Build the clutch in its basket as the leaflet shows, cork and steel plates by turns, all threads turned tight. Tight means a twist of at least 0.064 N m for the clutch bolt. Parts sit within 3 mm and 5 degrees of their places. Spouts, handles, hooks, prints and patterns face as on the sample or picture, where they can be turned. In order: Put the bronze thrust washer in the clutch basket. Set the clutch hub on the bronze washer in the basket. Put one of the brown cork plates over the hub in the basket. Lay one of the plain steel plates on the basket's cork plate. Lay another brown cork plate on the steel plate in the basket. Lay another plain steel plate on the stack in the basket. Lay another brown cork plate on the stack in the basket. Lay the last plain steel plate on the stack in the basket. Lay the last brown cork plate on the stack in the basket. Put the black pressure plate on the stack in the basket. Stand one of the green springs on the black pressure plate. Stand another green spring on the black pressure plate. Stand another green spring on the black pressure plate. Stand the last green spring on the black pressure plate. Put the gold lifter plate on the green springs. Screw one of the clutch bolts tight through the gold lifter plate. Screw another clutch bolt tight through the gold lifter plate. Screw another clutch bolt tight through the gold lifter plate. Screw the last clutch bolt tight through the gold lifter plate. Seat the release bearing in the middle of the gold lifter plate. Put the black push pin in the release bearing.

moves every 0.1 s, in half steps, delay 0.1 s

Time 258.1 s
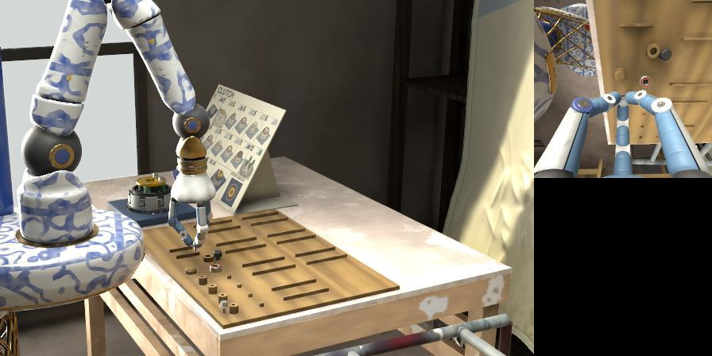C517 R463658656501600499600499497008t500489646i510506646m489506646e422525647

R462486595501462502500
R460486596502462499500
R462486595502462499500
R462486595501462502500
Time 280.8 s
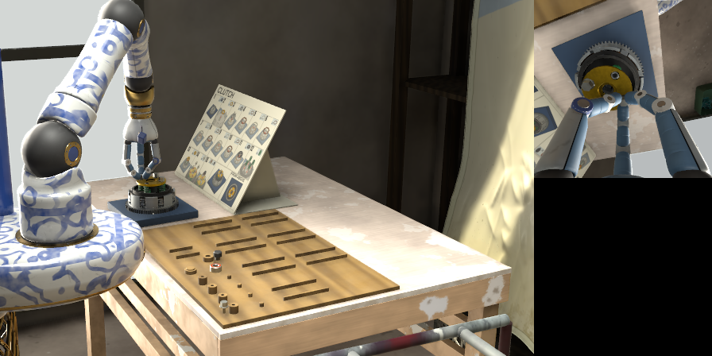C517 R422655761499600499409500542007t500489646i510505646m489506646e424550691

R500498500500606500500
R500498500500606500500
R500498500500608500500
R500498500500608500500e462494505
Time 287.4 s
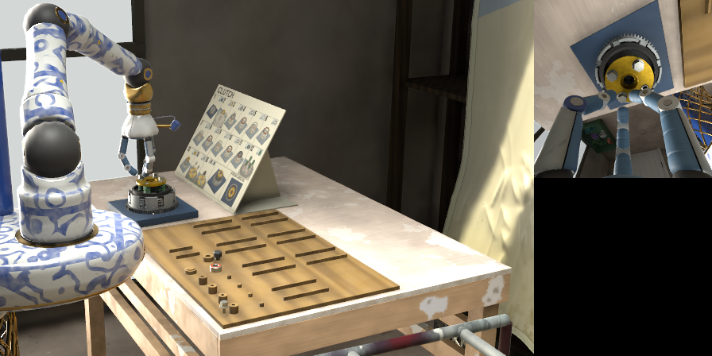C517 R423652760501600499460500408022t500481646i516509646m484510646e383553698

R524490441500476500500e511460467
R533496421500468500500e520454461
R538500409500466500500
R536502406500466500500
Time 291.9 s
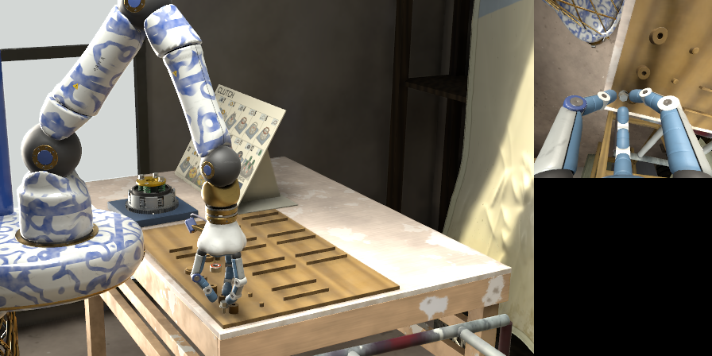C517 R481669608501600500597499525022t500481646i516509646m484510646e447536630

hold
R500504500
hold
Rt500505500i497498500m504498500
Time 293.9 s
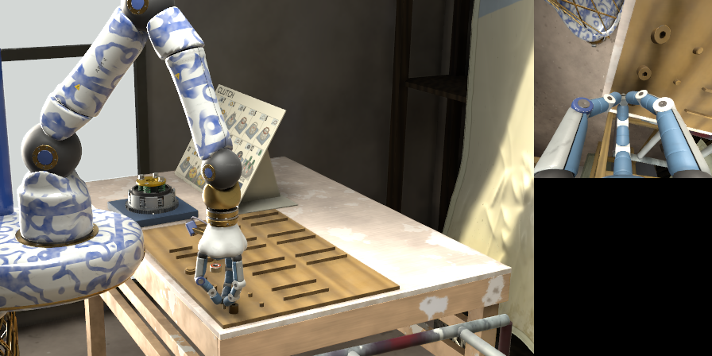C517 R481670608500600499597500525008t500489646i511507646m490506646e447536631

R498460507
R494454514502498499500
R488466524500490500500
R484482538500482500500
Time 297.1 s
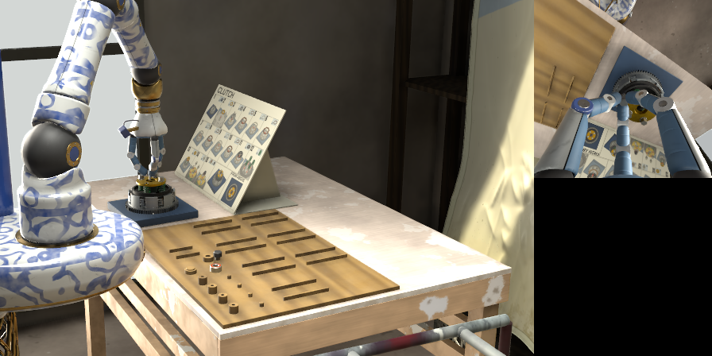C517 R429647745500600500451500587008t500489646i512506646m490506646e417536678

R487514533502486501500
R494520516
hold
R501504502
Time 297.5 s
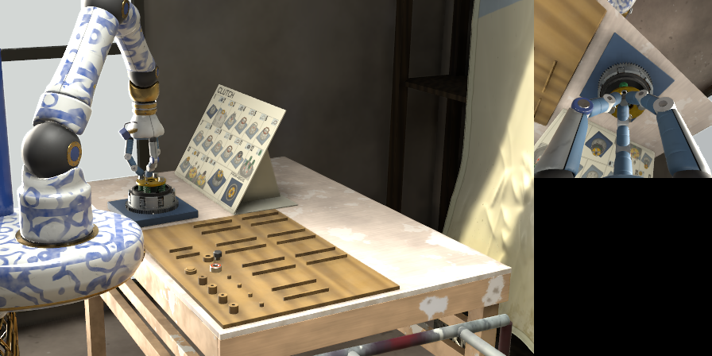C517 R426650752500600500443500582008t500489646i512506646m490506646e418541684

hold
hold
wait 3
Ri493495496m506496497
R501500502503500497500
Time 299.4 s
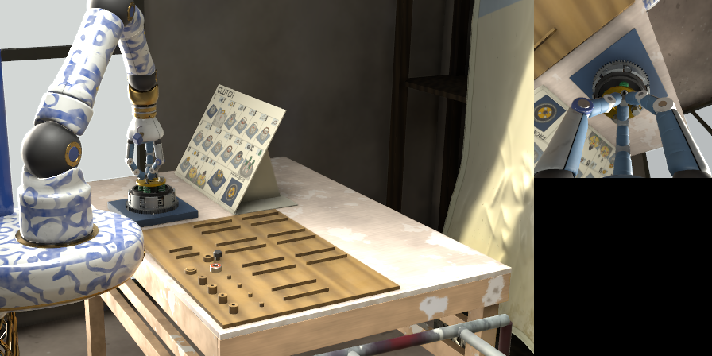C517 R427652752500600503412499548007t500489646i511506645m490505646e421542684

R498508501498396501500
R498508499498398501500i490494495m511493494
R498508499500398500500
R498510499500396500500i491494495m513495493
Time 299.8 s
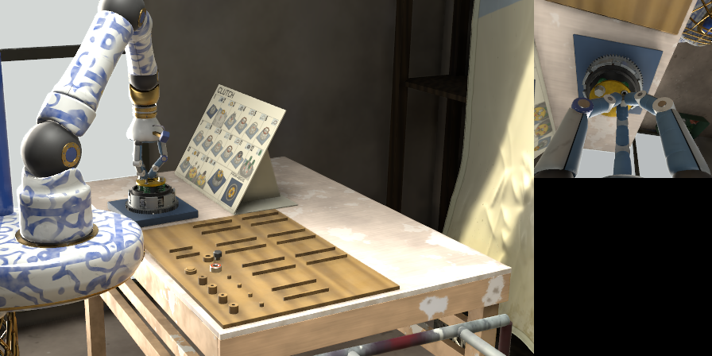C517 R426652753499600502403499475006t500490646i510505644m489504646e427544683

R498512499500396500500
R498512499500396500500
R498508499500398500500
R498500499500398500500
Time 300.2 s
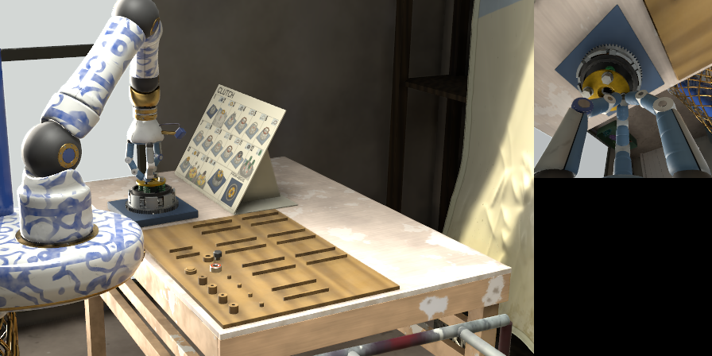C517 R426653752498600501447499415007t500490646i511506645m490505646e434547683

R498502499498406501500
R498502499498440501500
R499500498500484500500e514508498
R498498499502542499500
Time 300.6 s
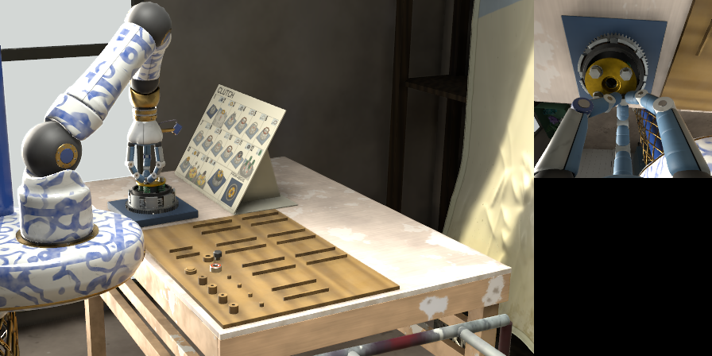C517 R426654752498600499506499400007t500489646i511506645m490505646e440551683

R498498501500588500500i488494494
R498498501500608500500
R501498502502612499500m510493494
R501498502502612499500
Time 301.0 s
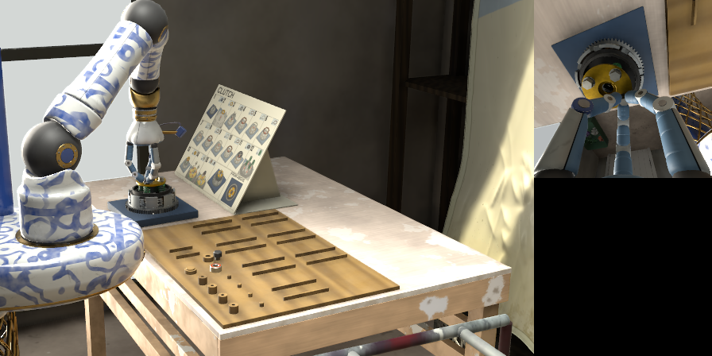C517 R426654752498600500458499409007t500489646i512505646m491506646e437549683

R501498502501612502500t500510494i487496493
R501498502501612502500
R500498500502610499500e458484506
R500498500502610499500
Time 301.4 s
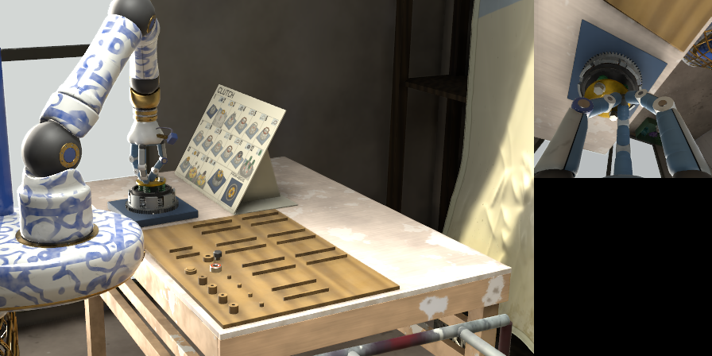C517 R426654752498600502405499469007t500489646i512505645m491506646e430546684

R501498502500612500500
R502498501500612500500
R502498499500610500500
R502500499500610500500
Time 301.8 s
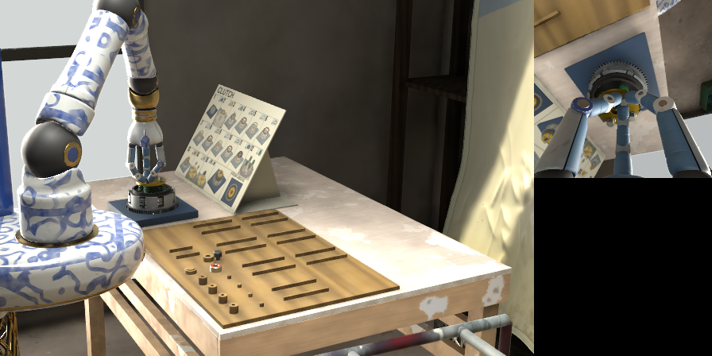C517 R426654752500600502412499547007t500489646i512505645m490506646e422543685

R502498499500610500500
R502498499500610500500i487496494m511492493
R502498499500610500500
R501498498500610500500e461498510
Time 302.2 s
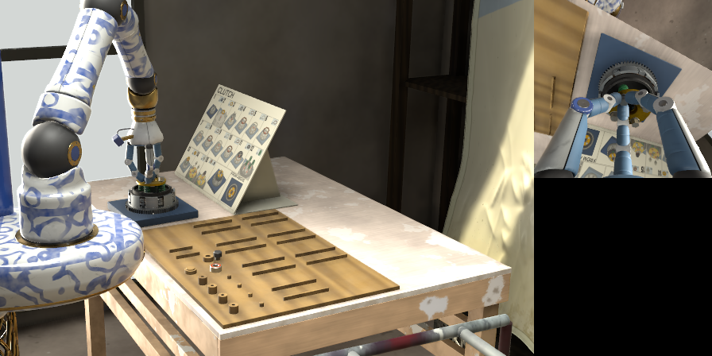C517 R426654752501600501473499596007t500489646i511505645m490506646e416542686

R501500498500612500500
R499500498500610500500
R499498498500610500500
R499498498500610500500
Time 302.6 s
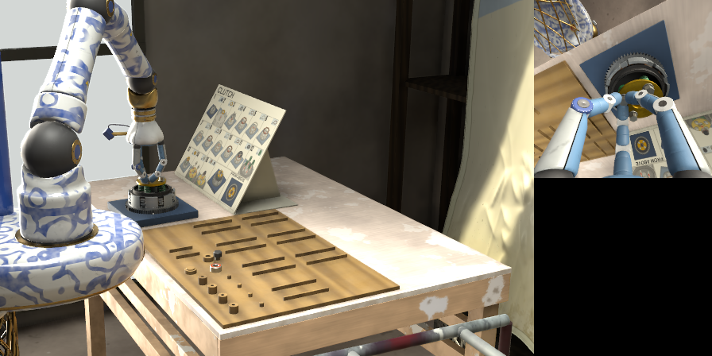C517 R427654752502600500552499586007t500489646i511506645m490505646e409542688

R499498498500610500500
R499498498500610500500
R498498499500610500500
R498498499498610501500
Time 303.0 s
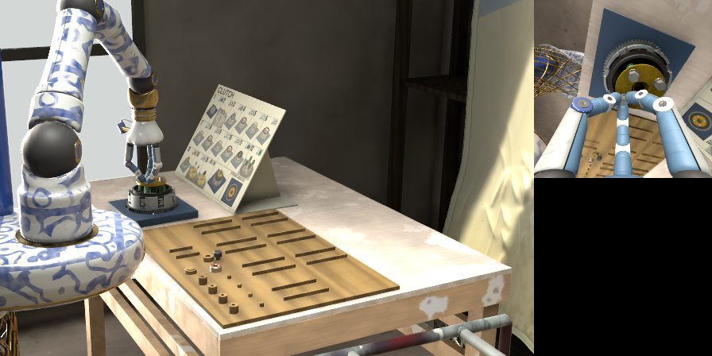C517 R426654751501600498598499521007t500489646i511506645m490505646e403543690

R498498499498610501500
R498498499500610500500
R498498499500610500500e467508508
R498498499500610500500
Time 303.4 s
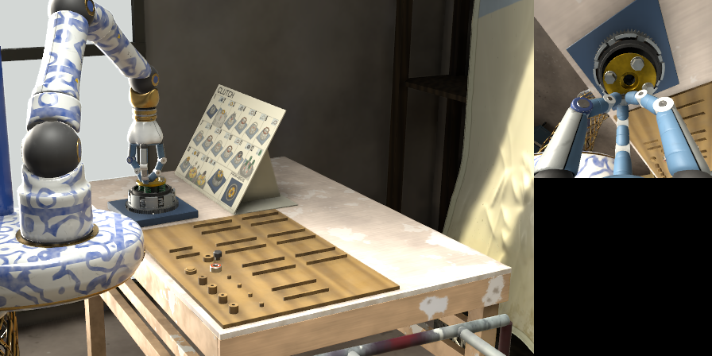C517 R426654751499600498583499444007t500489646i511506645m490505646e398545692

R498498501500610500500
R498498501501610502500
R498498501501610502500
R498498501498608501500
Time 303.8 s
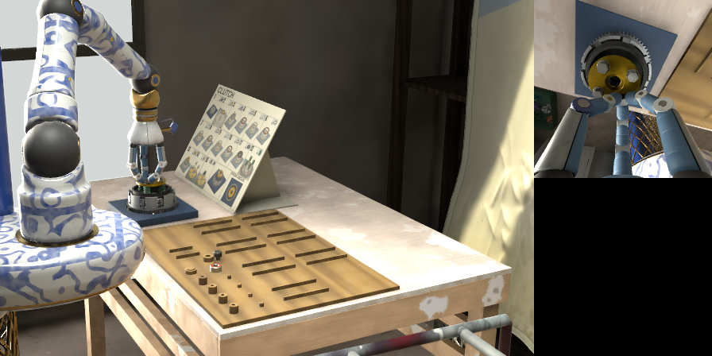C517 R426654752498600499516499401007t500489646i511506645m490505646e391547694

R500498500498602501500t500508497i490497496m509494495
R500498500500566500500t500503499i497499499m503498499
Rt500499500i501500500m499500500
Ri501501500m499500500
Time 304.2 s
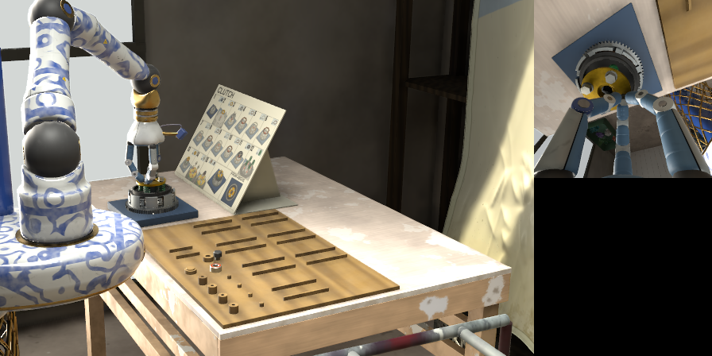C517 R426654752498600500450499413008t500489646i512506646m490506646e386549695

Rt500498499i501501499m498501499
Rt500498499i501501499m498501499
R500500500500500500500t500497500i502502500m497502500
Ri502502500
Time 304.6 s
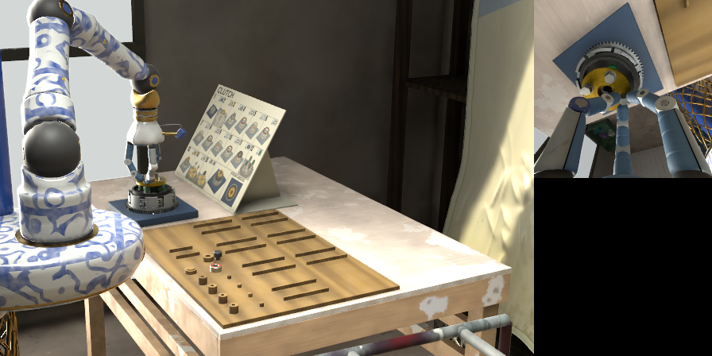C517 R426654752498600501449499414012t500487646i514507646m488506646e386549695

Rt500498500
Rt500498500m498501500
Rt500498501i500500501m498501500
Rt500498501i500500501
hold
R499498498500492500500
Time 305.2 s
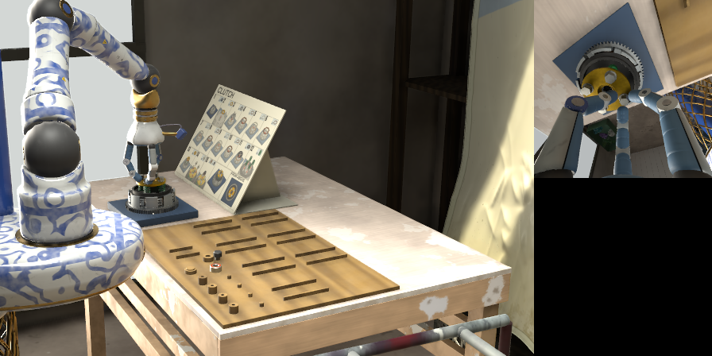C517 R426654752498600501449499414020t500482647i516509646m484509646e386549695

R499498498500456500500
R500498500500416500500
R501496502500396500500e524492495
R500496500500392500500
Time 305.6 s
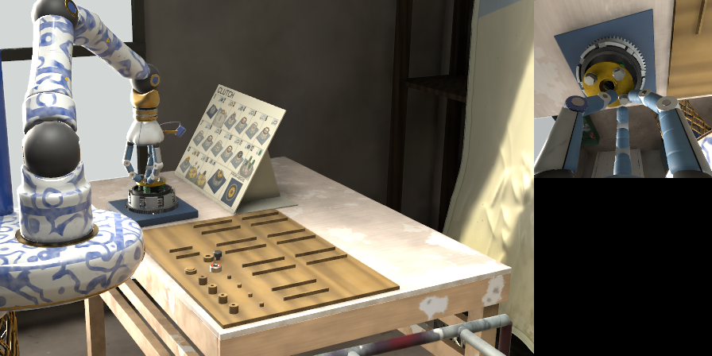C517 R426654752498600499488499401020t500482647i516509647m484509646e389548694

R498496501500390500500
R500498500502390499500
R502500499502392499500
R500500500500392500500
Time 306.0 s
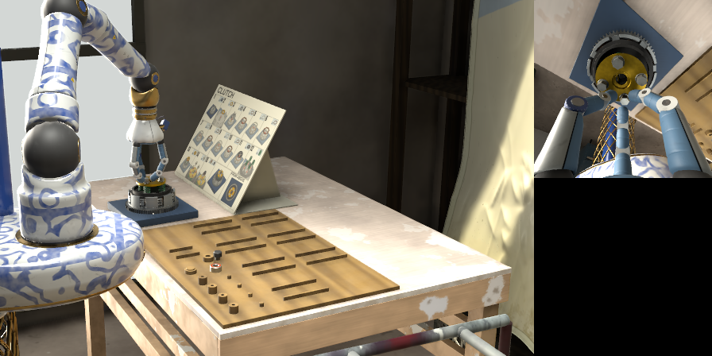C517 R426654752499600498563499423020t500482647i516509647m484509646e394546693

R500498500500392500500
R500498500500392500500
R501500498500392500500
R501500498500390500500
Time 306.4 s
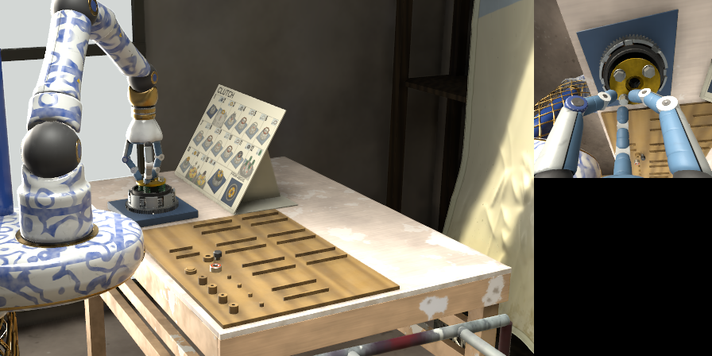C517 R426653752501600498600499491020t500482647i516509647m484509646e400544691

R499500498500390500500
R500500500500392500500
R500500500500392500500e521494492
R500498500500392500500
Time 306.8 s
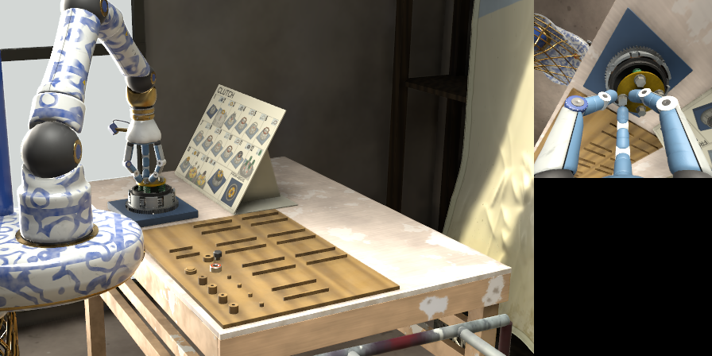C517 R426654752502600499575499566020t500482647i516509647m484509646e406543689

R499498498500392500500
R501500498500392500500
R501500498500392500500
R502500499500392500500
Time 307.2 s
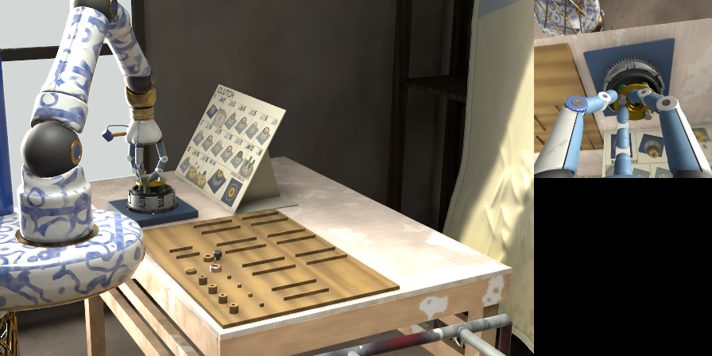C517 R426654752503600501505499600020t500482647i516509647m484509646e411542687

R500500500500390500500
R500500500500390500500
R502498499500392500500
R502500499500392500500
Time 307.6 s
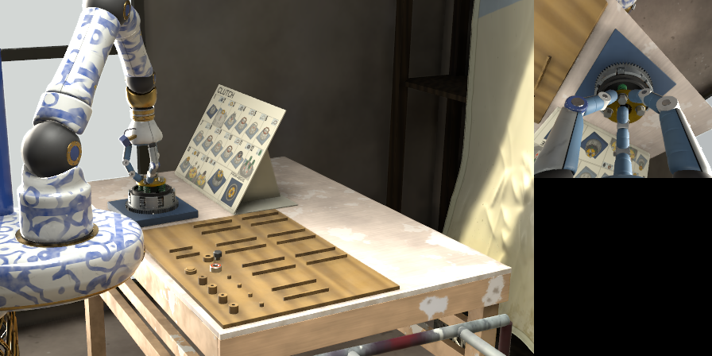C517 R426653752501600502431499573020t500482647i516509647m484509646e418542685

R502500499500392500500
R502500499498392501500e528508496
R500500500498390501500
R500502500500390500500t500503500i498499500m502499500
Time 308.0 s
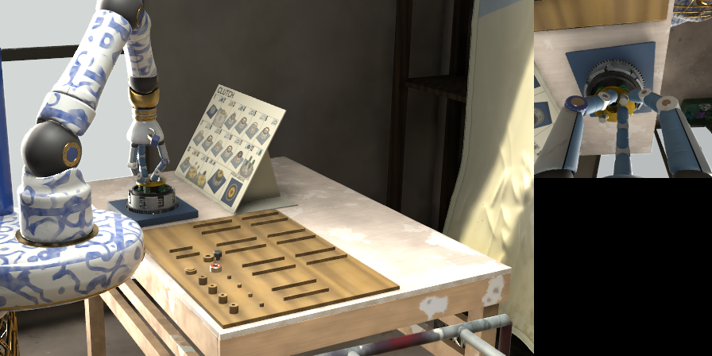C517 R426653752499600502400499502020t500482647i516509647m484509646e425543684

R502502499500392500500t500505500i496498500m504498500
R500502500500392500500t500505500i496498500
R500502500500390500500t500505500i496498500m504498500
R500502500500398500500t500505500i495498500m504498500
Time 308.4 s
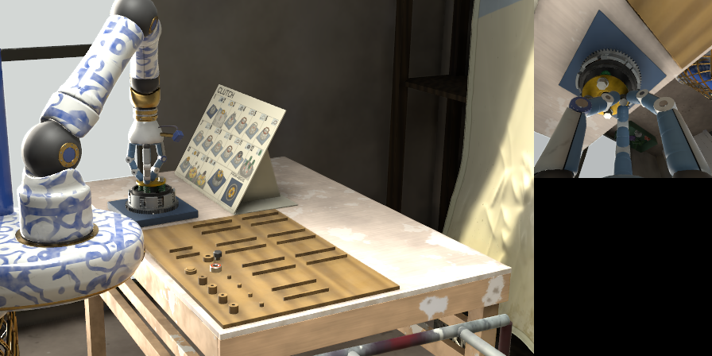C517 R426654752498600501429499429012t500487647i513507647m487507646e433546683

R500500500500436500500t500500499i495497500m502499500
R500500500500484500500t500502499i498499499m502499499
R499500498500542500500t500505497i495496496m506497496
R500500500500586500500t500509496i492494494m510495494
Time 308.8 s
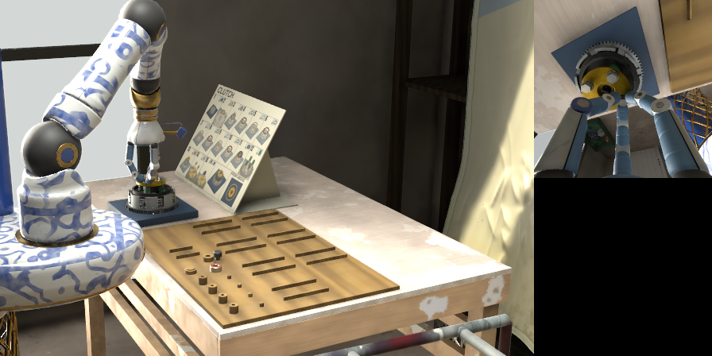C517 R426654752498600500456499410009t500488647i510506647m488506647e437549683

R500500500502606499500t500507497i493496496m508496496
R499500498502608499500t500507497i491496495m508495496
R499500498500608500500t500507497i490495495m509494495
R500500500500610500500t500508496i490494494
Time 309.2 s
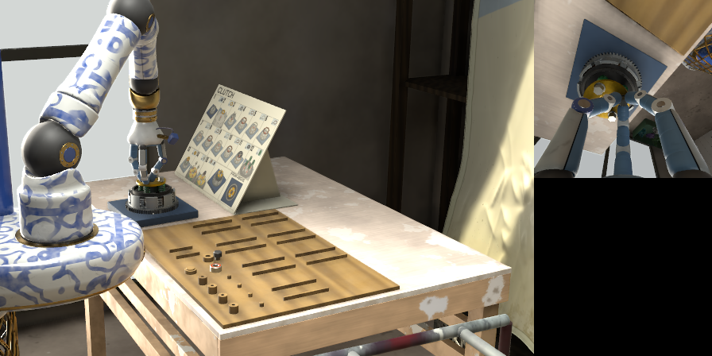C517 R426654752499600502407499464008t500489646i510506646m489506646e431545683

R498500501500610500500
R498500501500608500500
R500500500500608500500i490495495m509494495
R500500500500610500500e459492508
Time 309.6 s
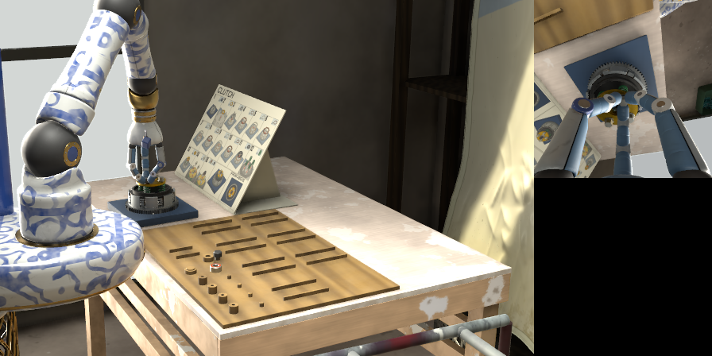C517 R426654752500600502410499543007t500489646i511505646m489506646e424543685

R498500501500610500500
R499500502502608499500
R501500502502608499500
R500500500500608500500
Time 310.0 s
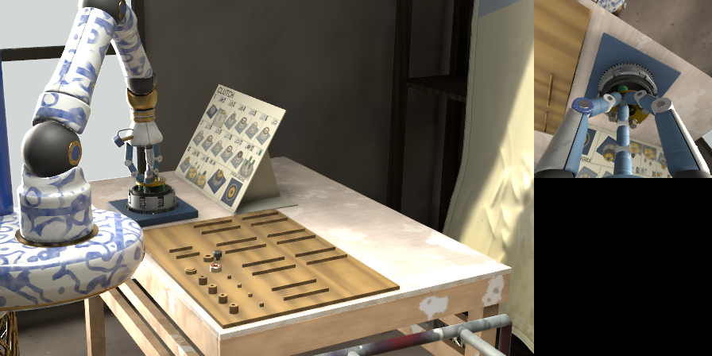C517 R426654752502600502468499595007t500489646i510505646m489506646e416542686

R500500500500610500500
R501500502500610500500
R501500502500608500500
R500500500500608500500
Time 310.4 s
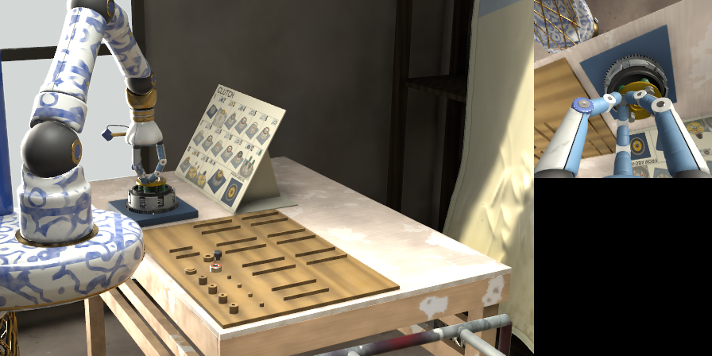C517 R426654752502600500546499589007t500489646i510505646m489506646e410542688

R500500500500608500500
R502500501500608500500
R502500499500610500500e469508509
R502500499500610500500
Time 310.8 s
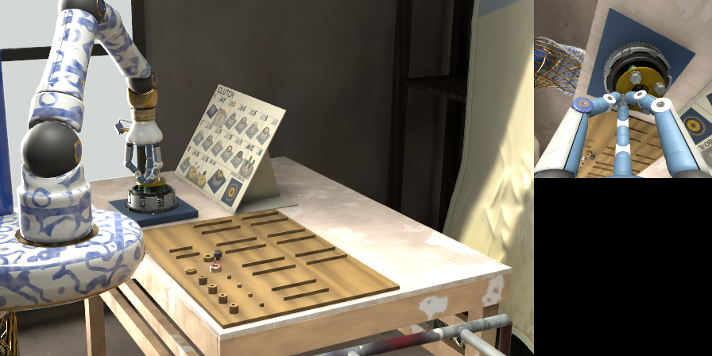C517 R426654752501600498596499529007t500489646i510505646m489506646e404543690

R500500500500608500500
R502500499500608500500i490496494m509493494
R502500499500608500500
R502500499500608500500
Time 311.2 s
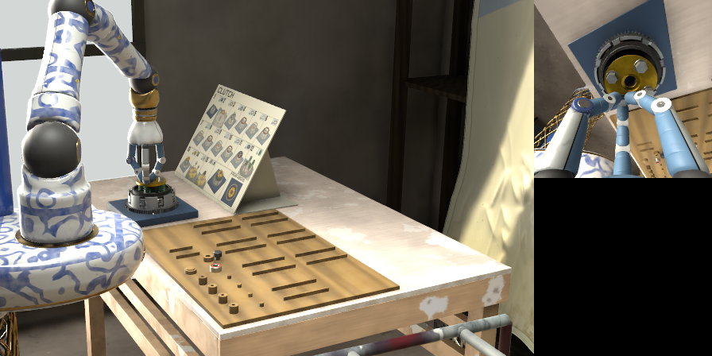C517 R426655752499600498587499451007t500489646i510506646m489506646e398545692

R501500498500608500500
R499500498500610500500e467510508
R499500498500610500500
R499500498498608501500
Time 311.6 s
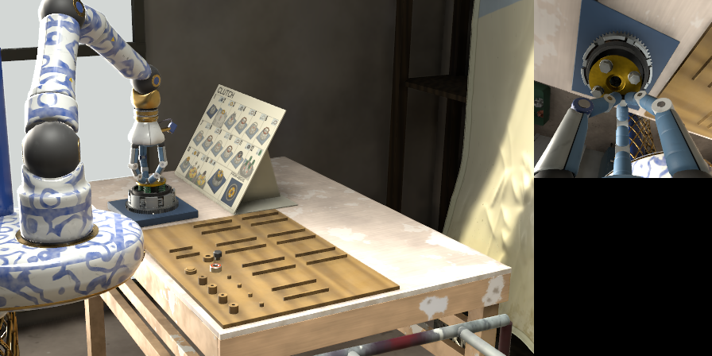C517 R426655752498600499525499403007t500489646i510506646m489505646e393547694

R500500500499608502500
R500500500500602500500t500506497i493496496m507495496
R499498498500564500500t500502499i498499499m502498499
R500500500500524500500t500499500i501500500m499500500
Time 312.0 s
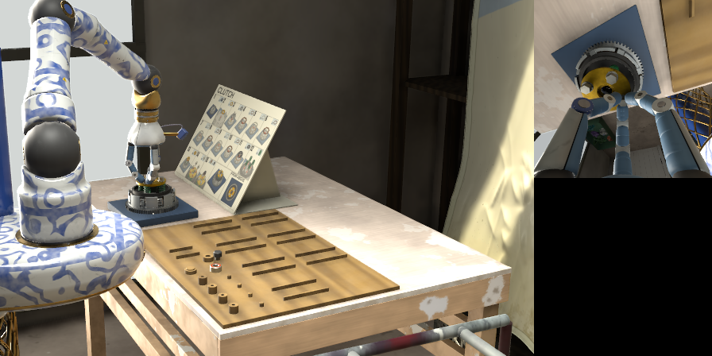C517 R427655752498600501453499412008t500489646i510506646m489506646e387549695

R502500499t500499500i501501500
Rt500498500i501501500m498501500
Rt500497500i502501500m498501500
Rt500496500i503502500m496502500
Rt500496500m497501500
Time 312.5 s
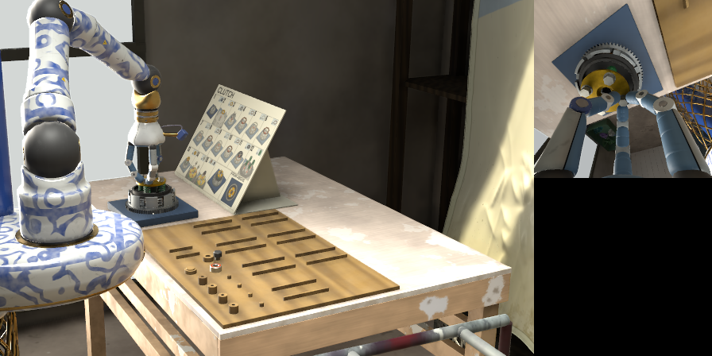C517 R427655751498600501449499414012t500486646i512507646m487507646e386549695

Rt500497500m499501500
Ri502501500m500501500
Rm500501500
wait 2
R500498500500454500500
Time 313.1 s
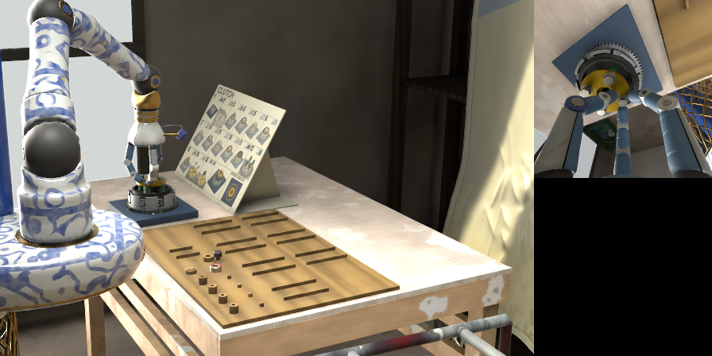C517 R427655751498600501449499414020t500482647i516509646m484509646e386549695

R500496500500410500500
R500496500500392500500
R498496501502392499500
R498496501502392499500e521490494
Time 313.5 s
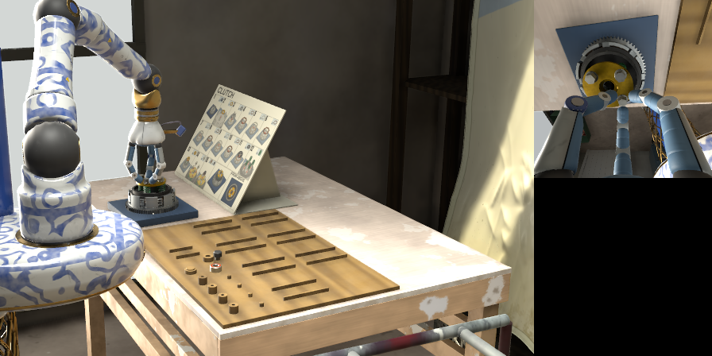C517 R427654751498600499499499400020t500482647i516509646m484509646e391547694

R500498500500392500500
R500500500499392498500
R500500500502392499500
R499498498500390500500
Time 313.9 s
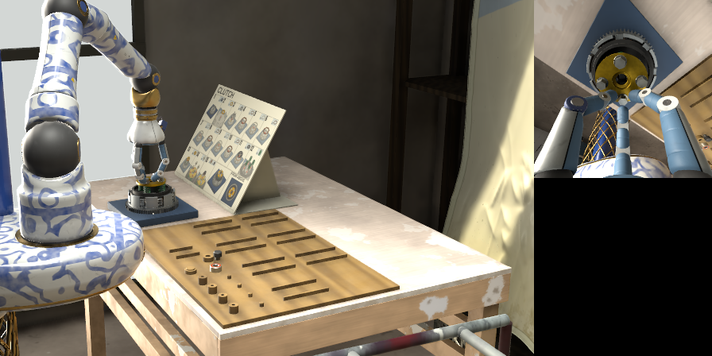C517 R426654752499600498571499429020t500482647i516509646m484509646e395546693

R500498500500390500500
R500500500500392500500
R499500498500392500500
R499500498500392500500
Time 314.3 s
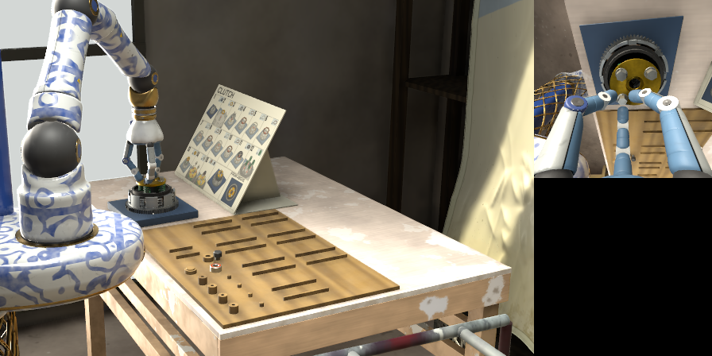C517 R426654752501600498600499502020t500482647i516509646m484509646e401544691

R498500501500392500500
R500498500500392500500
R500498500500392500500
R500498500500392500500
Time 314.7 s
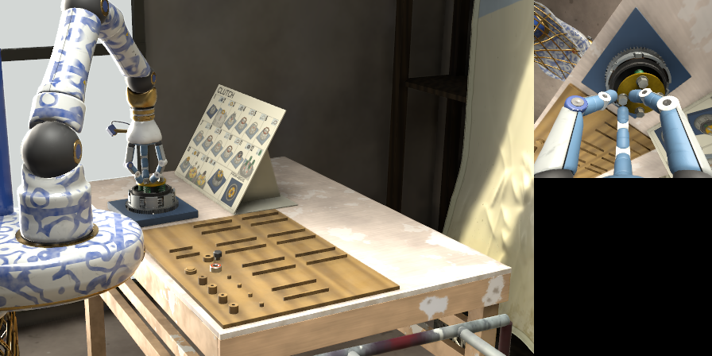C517 R426654752502600499568499573020t500482647i516509646m484509646e407542689

R499500498500390500500e522498491
R501500498500390500500
R501500498500392500500
R502500499500392500500
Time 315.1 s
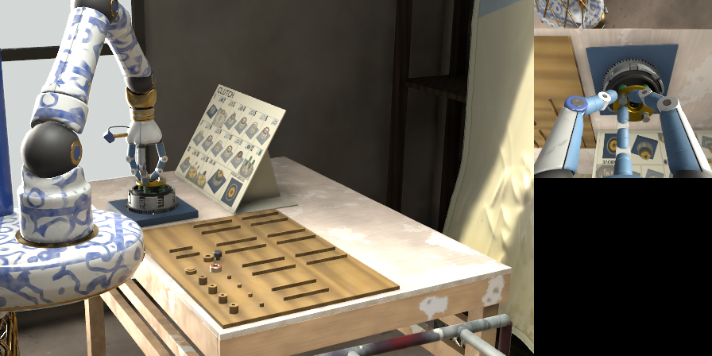C517 R426654752502600501494499600020t500482647i516509646m484509646e412542687

R500500500500392500500
R500500500500392500500
R500500500500390500500
R500498500500390500500
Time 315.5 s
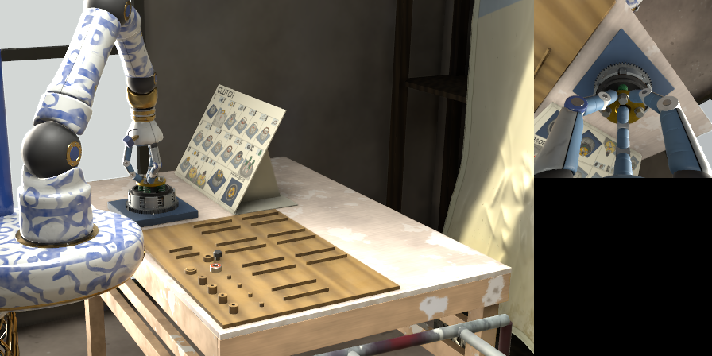C517 R426654752501600503425499566020t500482647i516509646m484509646e420542685

R500498500500392500500
R502500499499392498500
R502502499500392500500t500503500i498499500m502499500
R500502500500392500500t500505500i497498500m504498500
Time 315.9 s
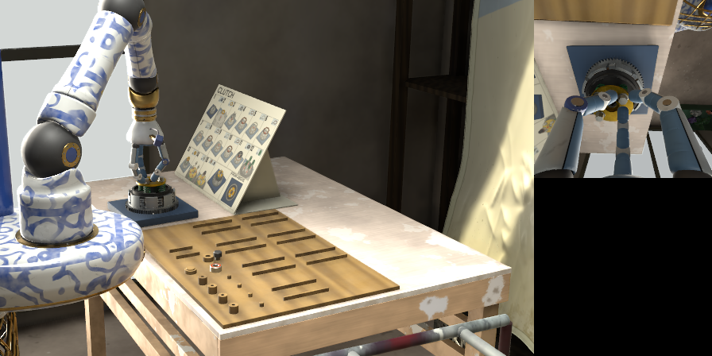C517 R426654752499600502400499491020t500482647i516509646m484509646e427544683

R500502500500390500500i497498500e529514500
R500502500500390500500t500505500i496498500m504498500
R500502500498398501500t500505500i496498500m504498500
R500502500500436500500t500500499m504497500
